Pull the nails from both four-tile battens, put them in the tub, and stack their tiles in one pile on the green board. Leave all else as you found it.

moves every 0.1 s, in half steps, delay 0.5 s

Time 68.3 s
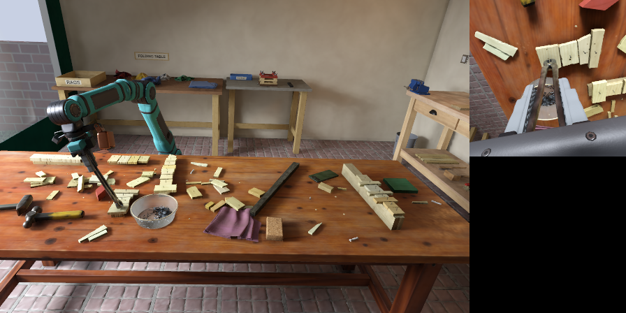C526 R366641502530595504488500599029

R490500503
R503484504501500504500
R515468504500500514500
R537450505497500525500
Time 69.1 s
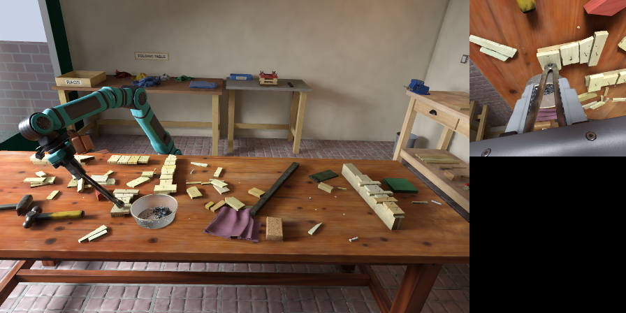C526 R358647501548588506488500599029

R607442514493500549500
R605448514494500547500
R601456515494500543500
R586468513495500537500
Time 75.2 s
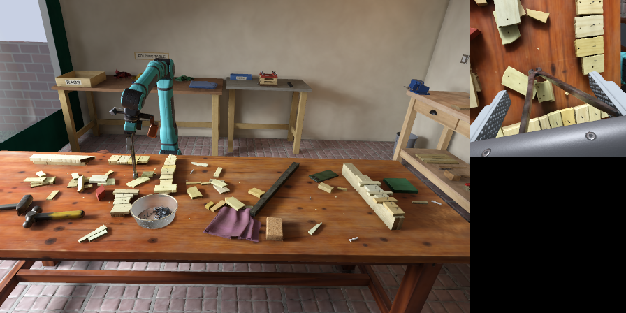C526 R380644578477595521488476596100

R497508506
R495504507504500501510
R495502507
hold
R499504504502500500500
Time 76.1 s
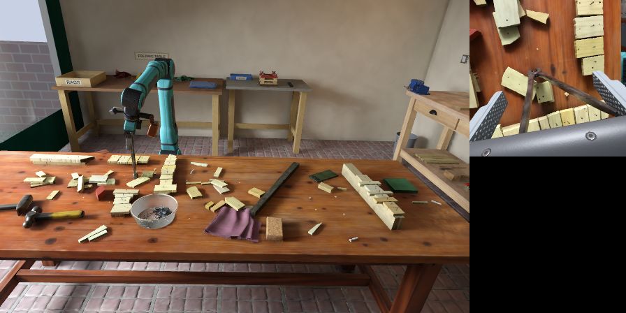C526 R380643578477595522489475596110

R487508478483406492500
R492508473480406489500
R499508474480414487500
R502506482485438490500
R503504490491462493460
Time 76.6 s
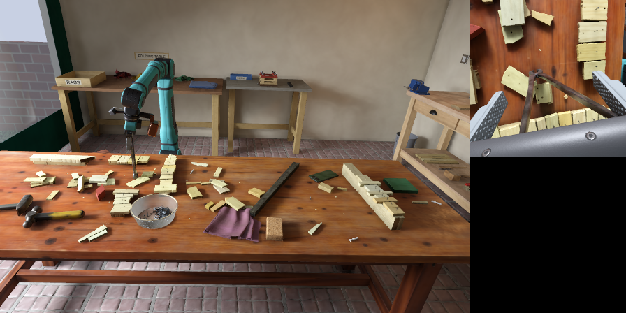C526 R379644577475595518477477595110

R501504494496482497460
R500504498498492498460
R500504500498496498460
R500504502498498500466
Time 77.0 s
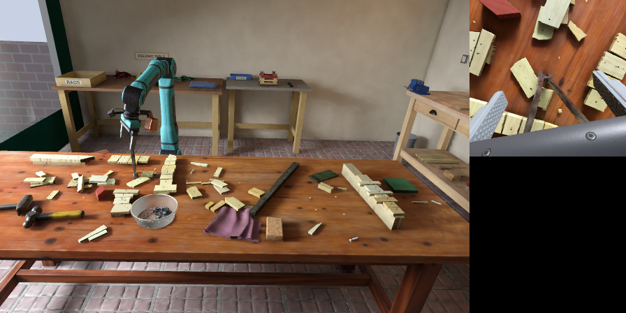C526 R377644574477597496435487575110

hold
hold
hold
R500504500498504498500
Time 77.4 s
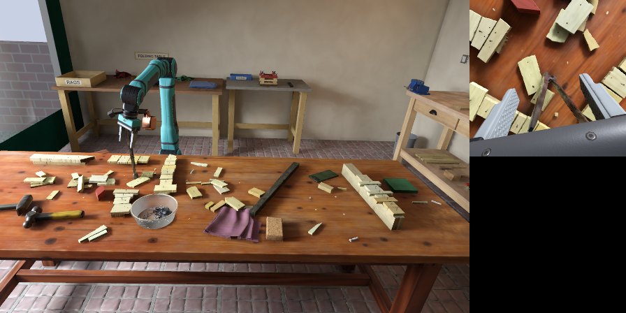C526 R377644572481598490423491563070

R503502504498524498500
R505500507499546496500
R507500509501558496500
R507500507501560496500
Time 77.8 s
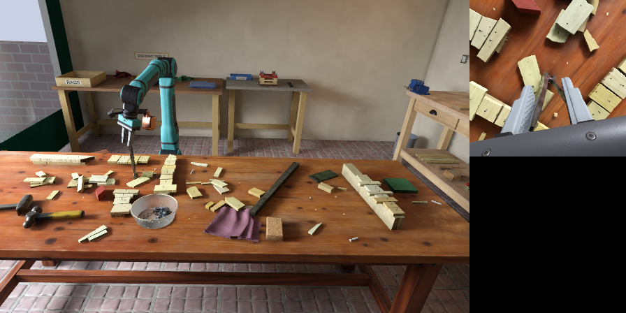C526 R377644572481598490423491563036

R507500507502556498500
R507500505502556498500
R506500503504568497500
R506500499503578496500
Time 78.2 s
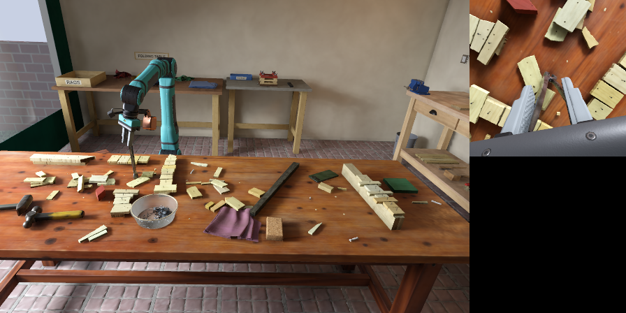C526 R378644573480598492429492569036

R505500495504564497500
R503498494502540498488
R501498496
hold
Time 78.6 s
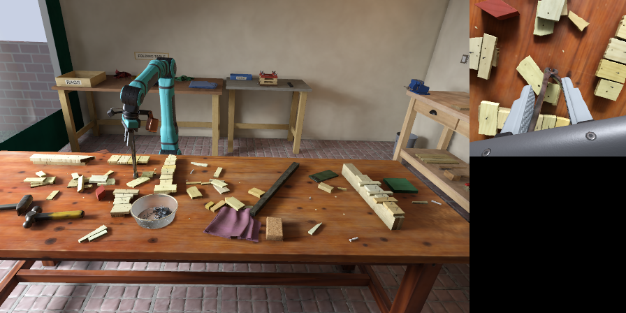C526 R379644573481598499453492588036

R500498500500502500500
R500498502500500500476
hold
hold
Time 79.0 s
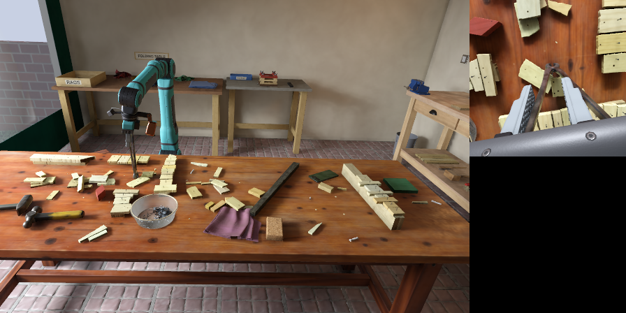C526 R380645573484598508486490599024

R500498502
hold
hold
R502452498
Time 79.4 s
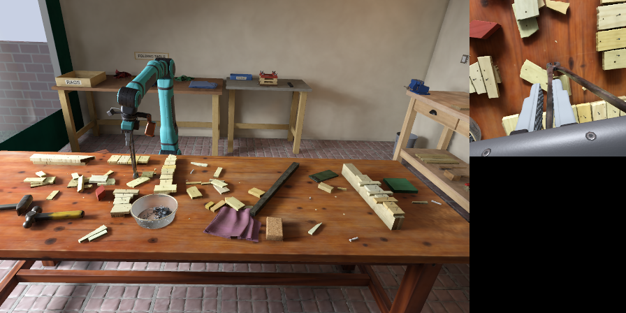C526 R380645572484598508488490599007

R501410492
R504388473
R507394449
R511422418
R514444391
R515468371
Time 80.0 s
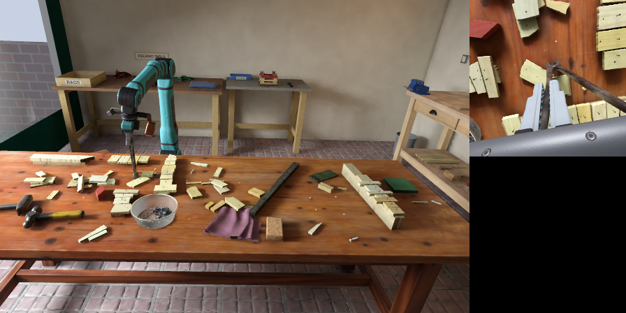C526 R380644572484598508488490599007

R517482356500498500500
R518490348
R518492348
R517492354498498500500
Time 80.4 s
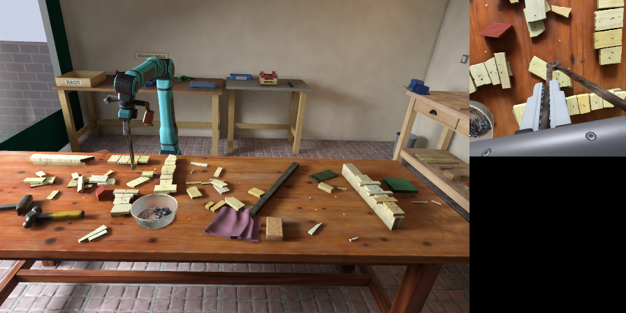C526 R380628566484598508488490599007

R516488365
R515484385
R514480407
R509480432
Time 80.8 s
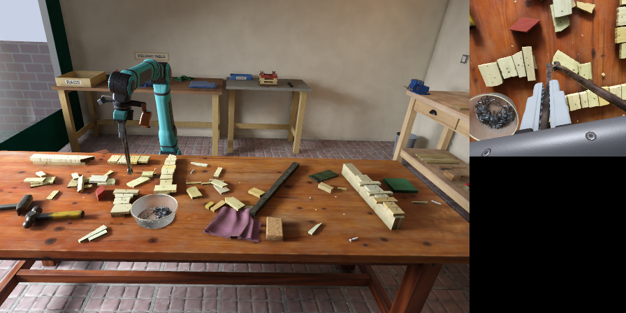C526 R383624544484598508487490599007

R506482457
R503488475
hold
hold
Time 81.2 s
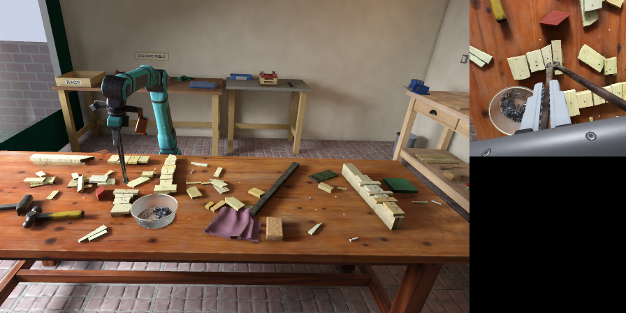C526 R385623522484598507487491599007

hold
hold
R503518504502498500500
R505544505
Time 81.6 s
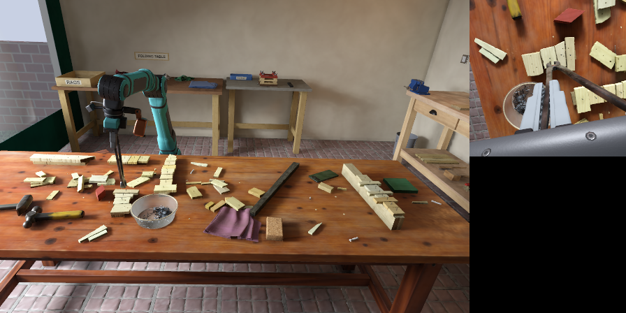C526 R387621513484599507486491599007

R503564506
R501568506
R497558504
R492544503
R486528500
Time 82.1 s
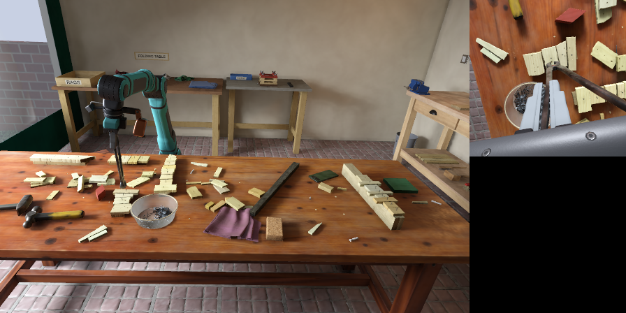C526 R387621512484599507486491599007

R480516501
R480506501
R484502500
hold
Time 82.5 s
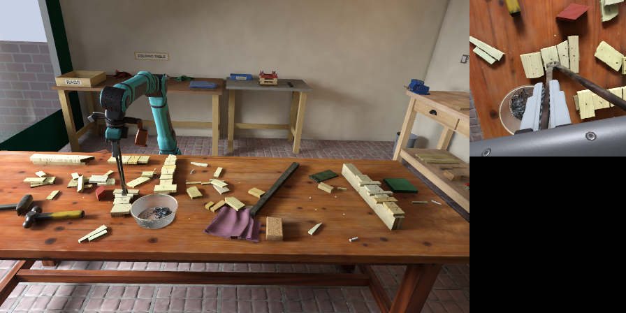C526 R387632513484598507486491599007

R496498501
R498504502
R498508502
R500508502
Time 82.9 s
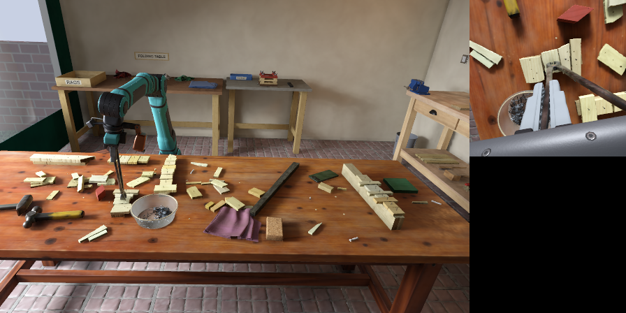C526 R384636513484598507486491598007

R500506502500500500517
hold
R500504502
hold
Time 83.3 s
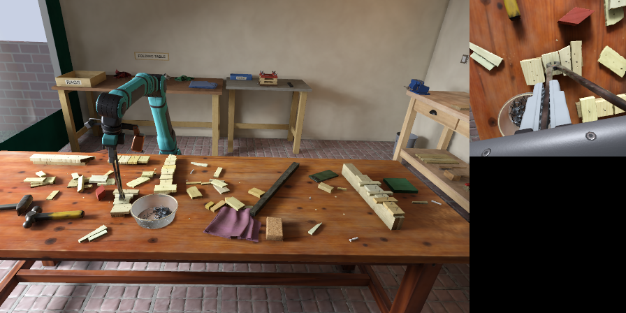C526 R383637512484598507485491598007

R500500502
R496490503
R492480501
R482474500
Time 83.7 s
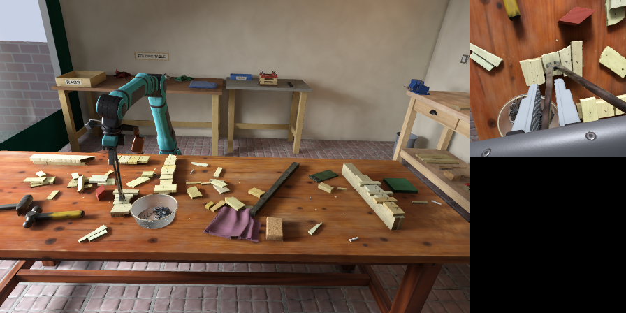C526 R383638513484598507485491598024

R472472500
R466478499
R464484499502500498500
R474486514509502495500
R486488532519504491516
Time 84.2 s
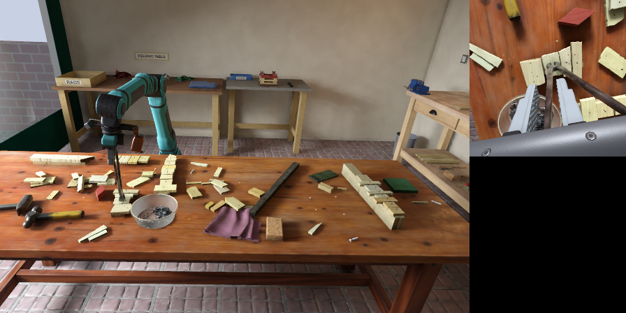C526 R383637512484598507485490598024

R500488546525506491500
R509488551527506490540
R509490539521506493540
R507492525513504494540
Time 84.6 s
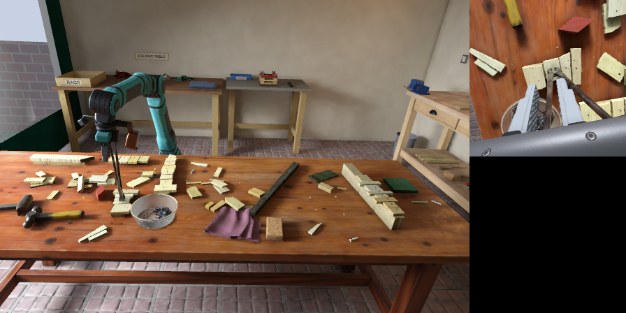C526 R377634512485599508485490598024

R504496512506502497524
hold
hold
R504498501
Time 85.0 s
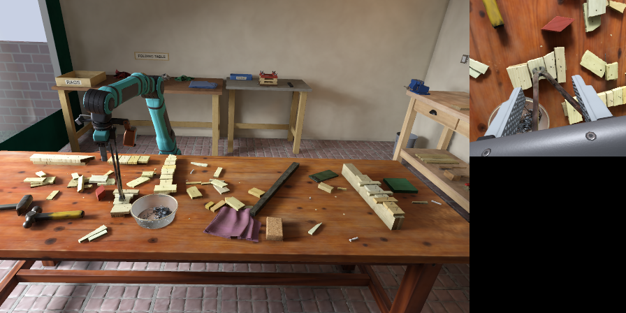C526 R377632519491597521488478597080

R517502504
R533506506
R542508509
R539506507
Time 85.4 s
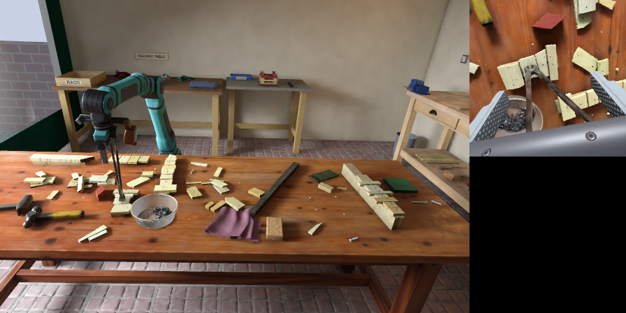C526 R378632520492597524488475596104

R527504504
R515504504
hold
hold
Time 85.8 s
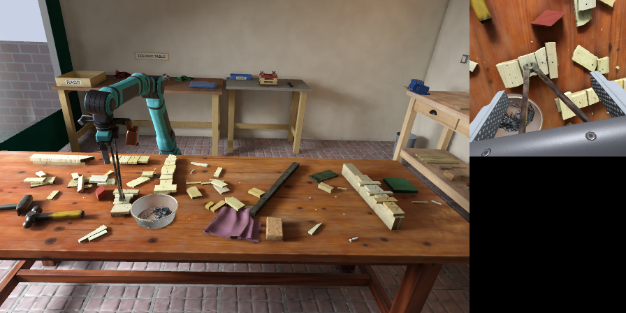C526 R380633520492597524488475596104

hold
R500498502500500500460
R500496502500500500460
R500496502500500500460
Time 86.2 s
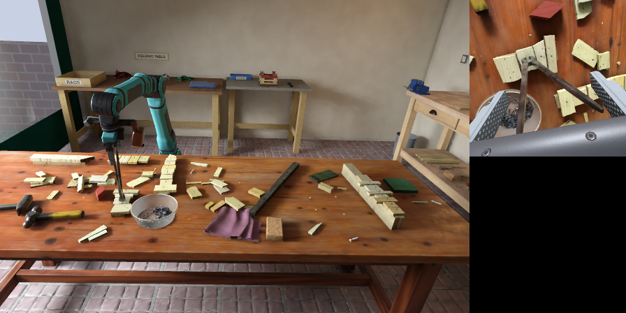C526 R384634521492597524488475596104

R500496502500500500473
R500498502
hold
R500502502
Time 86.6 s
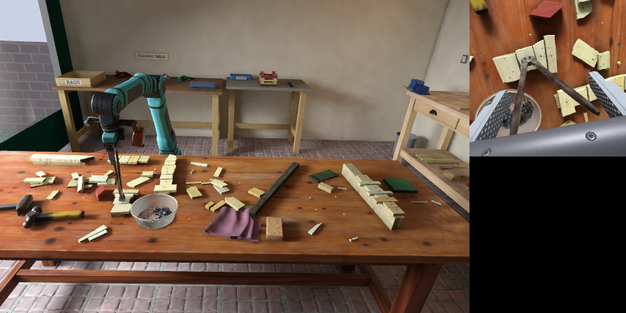C526 R384634521492597524488475596090

R500516502
R500528502
R500528502
hold
hold
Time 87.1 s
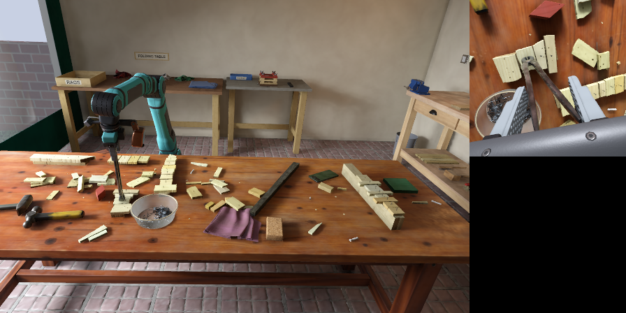C526 R384634521492597524488475596052

R500512502
hold
hold
R498532516486500498497
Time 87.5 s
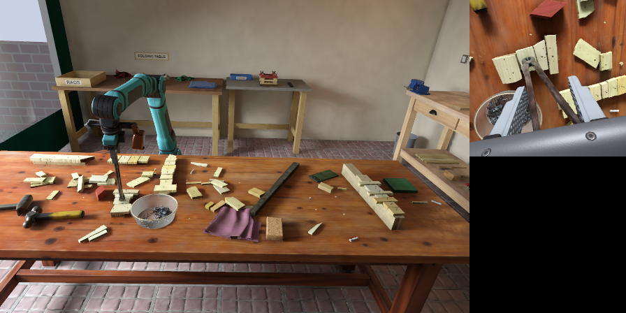C526 R384637521492597523488476596052

R496548527473500496481
R483550526474500487500
R468550520489500479500
R458548504504500473500
R449546497512500470500
R445546495514500466492
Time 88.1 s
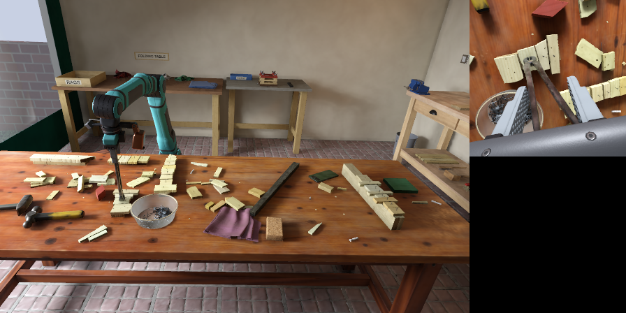C526 R385637521492598519488480597046

R443546498513500464500
R458544500512500472500
R478538505510500487500
R519526509508500511500
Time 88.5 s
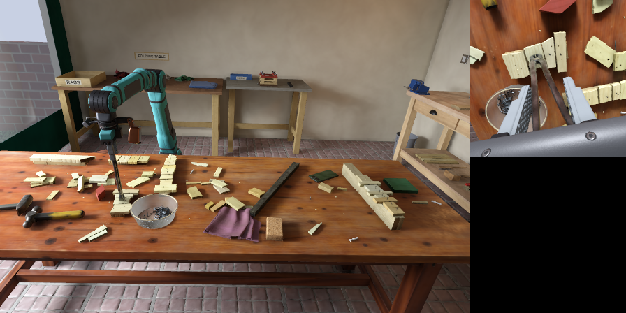C526 R380637524502600507487493599040

R552516513507498533504
R579514516504498548500
R591516518503498554500
R591522518505498552500
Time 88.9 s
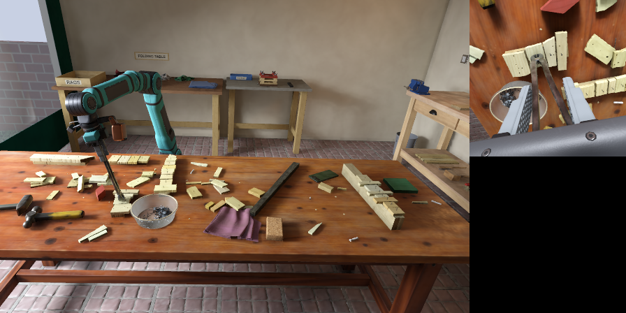C526 R372638522520598509486494599039

R581526515506500544511
R556528513508500529500
R527526506
R484524502507500491500
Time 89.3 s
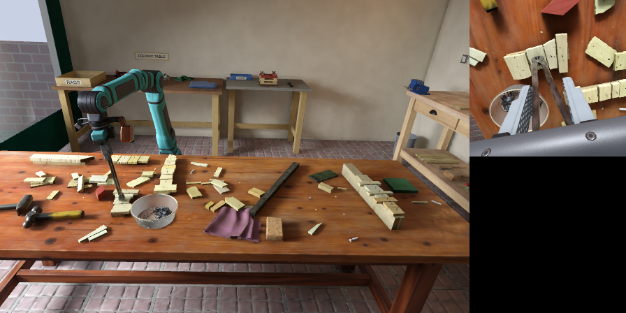C526 R378637523504600507488494599039

R453526498508500473500
R447534495506500471500
R461544495503500479482
R469546496504500481500
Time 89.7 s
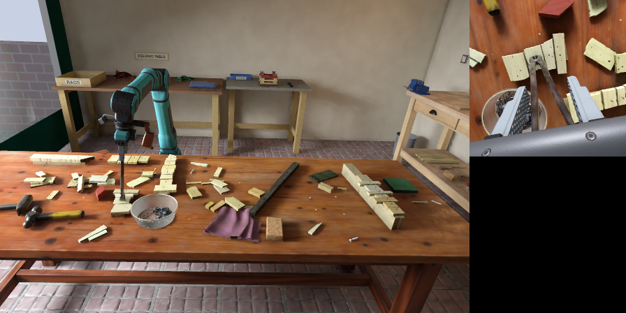C526 R390638525481598506489492599050

R467546496505500479500
R457544498510500472500
R451544497512500470500
R445546495512500466493
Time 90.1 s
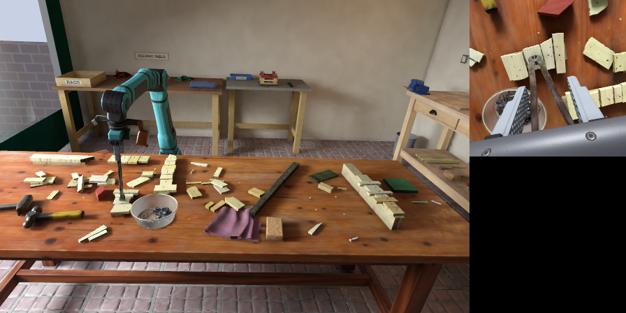C526 R385637524492599507488492599044

R443546498512500466500
R456542500512500472500
R478538503510498487500
R519526508508498511500
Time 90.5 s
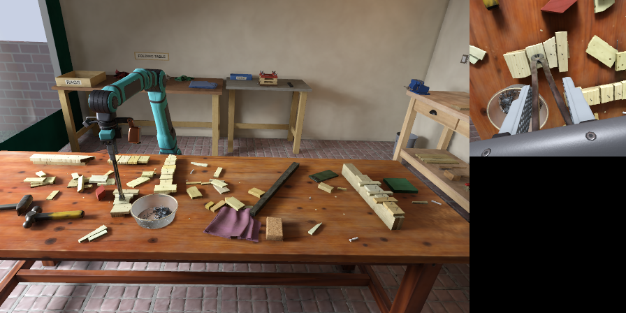C526 R380637523503600506487494599039

R554516513504498532505
R581514515502498548500
R593516516503498552500
R591522516503498550500
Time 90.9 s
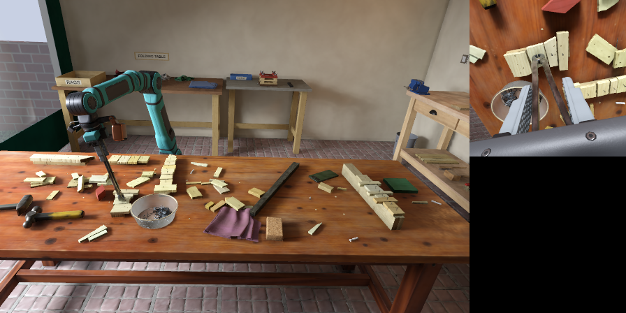C526 R372638522520598508486495599038

R581526513504500546511
R556528513506500531500
R525524507506500515500
R482524500507500491500
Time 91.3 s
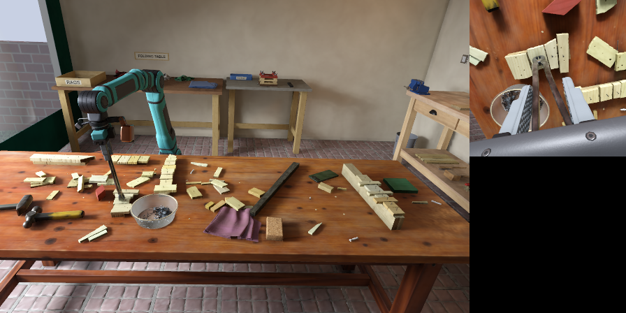C526 R378637523504600505487495599038

R451524497508500473500
R449532495506500471500
R461542495503500477483
R469544496504500481500
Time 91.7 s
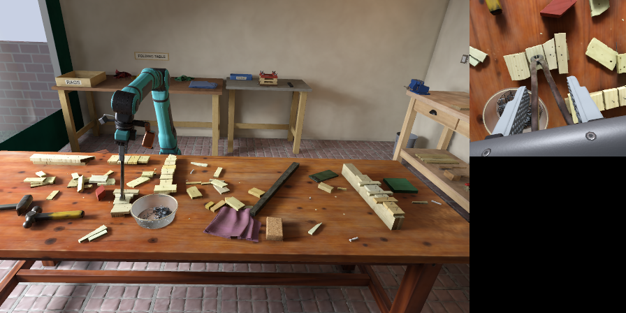C526 R391638525480598505489493599049

R467544496505500479500
R457542496509500475500
R451542497510500470500
R445542497512500466493
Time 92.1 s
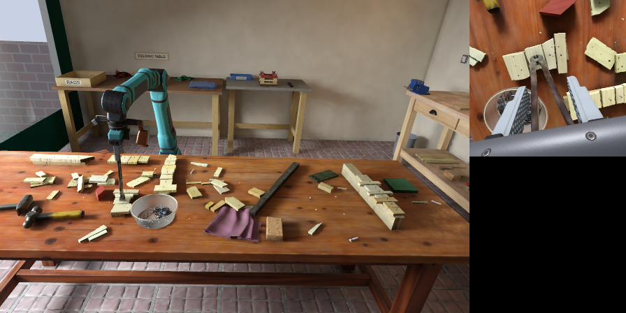C526 R385637524491599506488493599049

R443542498511500464504
R455540498512500472500
R478536503510500487500
R519524508508500511500
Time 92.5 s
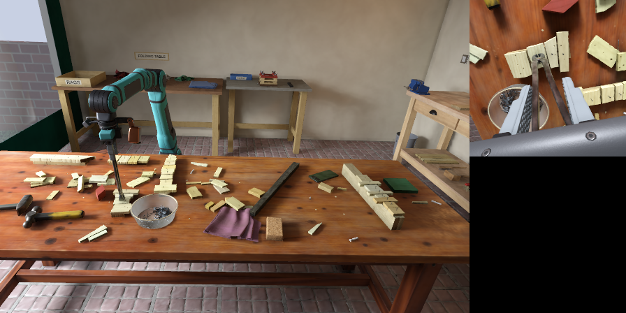C526 R379637523505600505487495599038

R554514513504500532506
R581512515502498548500
R593516516501498552500
R591520516503498550500
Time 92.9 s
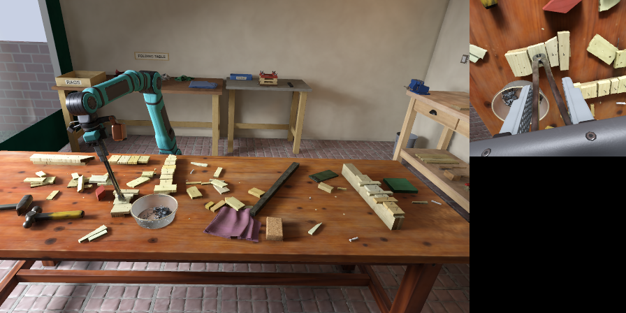C526 R372638522520598507486496599037

R581526513502498544511
R556528511504500532500
R525524507504500516500
R484522498501500492500
